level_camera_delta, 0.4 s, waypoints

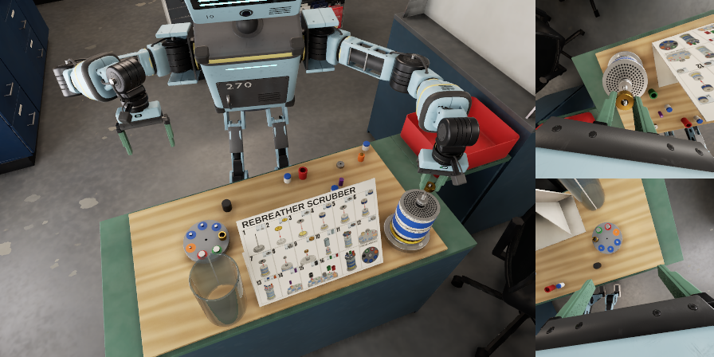R -370 709 701, 5 97 -25, -97 0 -23, 110. L 420 804 602, 0 100 0, -98 0 19, 29. Base. Camera 1084, -4 78 62, 100 5 0

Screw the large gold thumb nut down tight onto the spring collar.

R500500500 L500526500500500500491 B500500500
